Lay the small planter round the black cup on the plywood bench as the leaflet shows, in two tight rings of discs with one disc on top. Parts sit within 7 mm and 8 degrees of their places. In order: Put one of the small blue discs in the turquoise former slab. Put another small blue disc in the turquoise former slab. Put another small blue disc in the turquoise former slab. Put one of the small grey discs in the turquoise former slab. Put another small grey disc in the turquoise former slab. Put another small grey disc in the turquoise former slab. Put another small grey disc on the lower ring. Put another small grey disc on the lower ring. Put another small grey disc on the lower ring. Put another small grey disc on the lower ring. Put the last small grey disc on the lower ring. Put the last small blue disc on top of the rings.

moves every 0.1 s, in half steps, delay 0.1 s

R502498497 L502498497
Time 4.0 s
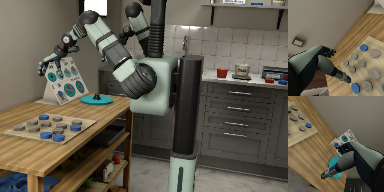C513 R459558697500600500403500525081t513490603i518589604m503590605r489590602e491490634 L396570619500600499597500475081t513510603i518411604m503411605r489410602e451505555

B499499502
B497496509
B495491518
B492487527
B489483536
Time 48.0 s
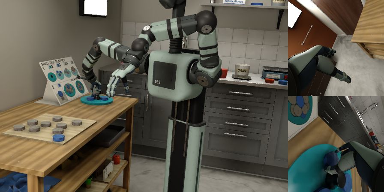C513 R425628786500600500552500586039t512504605i512573606m505538553r492536547e443538715 L482569544501600499569500573081t513510603i518411604m503411605r489410602e562498559

R502454494t500497500i500504500r500498505
R500442483m500500505r500498506
R495452456500494500500m500500505
R487472429500490500500r500500503
R483486411500488500500m500500503
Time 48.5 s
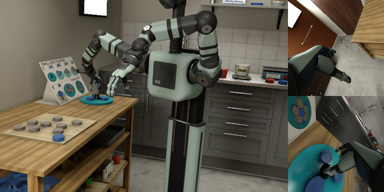C513 R424617779500600500549501587044t512501605i512577606m505537560r492534554e443528709 L482569544501600499569500573081t513510603i518411604m503411605r489410602e562498559

R481496400500488500500
R481500397500488500500
R479504396500486500500
R479504396500486500500
R481504397500486500500
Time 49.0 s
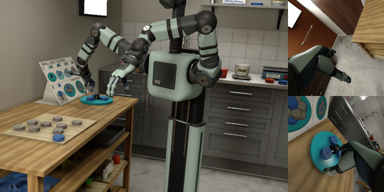C513 R417618748500600500537500593044t512501605i512577606m505537562r492534555e442517691 L482569544501600499569500573081t513510603i518411604m503411605r489410602e562498559

R480504399500486500500
R480504399500488500500
R479504396500488500500
R479504396500486500500
R480504399500486500500
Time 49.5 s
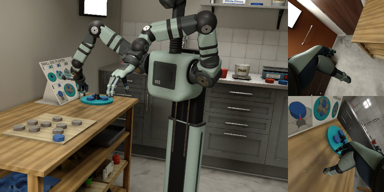C513 R412619722500600500526500597044t512501605i512577606m505537562r492534555e442514679 L482569544501600499569500573081t513510603i518411604m503411605r489410602e562498559

R478504397497488500500
R478506397497488500500
R480506399500486500500
R478504397500486500500
R478504397500486500500
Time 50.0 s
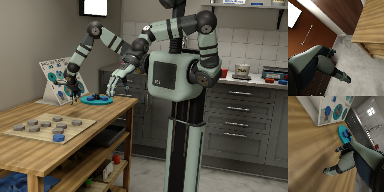C513 R406622693500600500513500599044t512501605i512577606m505537562r492534555e442516663 L482569544501600499569500573081t513510603i518411604m503411605r489410602e562498559

R478504397499486502500
R478504397499488502500
R480504399500488500500
R480504401500488500500
R482504413499488502500
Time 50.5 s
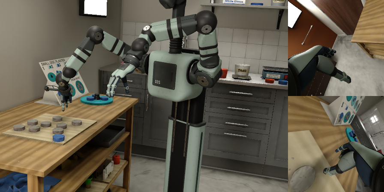C513 R400624664500600500501500600044t512501605i512577606m505537562r492534555e445521646 L482569544501600499569500573081t513510603i518411604m503411605r489410602e562498559

R486502431499490502500
R491500454500494500500
R496500475
R500498490499498502500
R500498497
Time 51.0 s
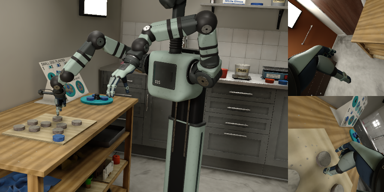C513 R397624649500600500495500600044t512501605i512577606m505537562r492534555e447526637 L482569544501600499569500573081t513510603i518411604m503411605r489410602e562498559

hold
hold
R503498500
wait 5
R502498504
hold
hold
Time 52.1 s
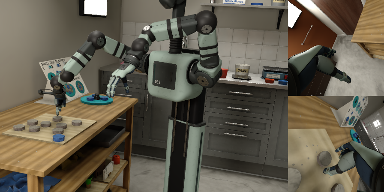C513 R396624649500600499494501600044t512501605i512577606m505537562r492534555e448526637 L482569544501600499569500573081t513510603i518411604m503411605r489410602e562498559

hold
R499512502501500498500
R494526501
R494532501
R499532502i500499500
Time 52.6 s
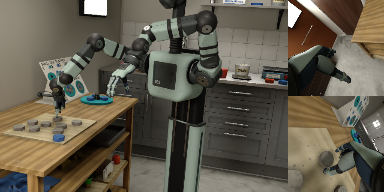C513 R395628649501600500494500600044t512501605i512577606m505537562r492534555e446529636 L482569544501600499569500573081t513510603i518411604m503411605r489410602e562498559

R502522501t500504500i500496500
R503512500t500507500i500493500
Rt500510500i500490500
Rt500510500i500489500
Rt500509500i500501500
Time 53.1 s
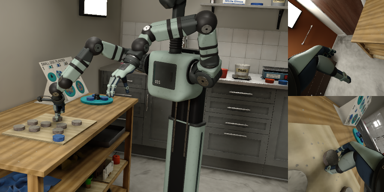C513 R395633649500600500494500600032t512508605i512569606m505537562r492534555e445534636 L482569544501600499569500573081t513510603i518411604m503411605r489410602e562498559

Rt501501500i501497500
Rt501507500i501489499m500500498r500500498
Rt501512498i502481497m500500497
Rt501514498r500500498
R502488501t501518497i502482497m500500497r500500498
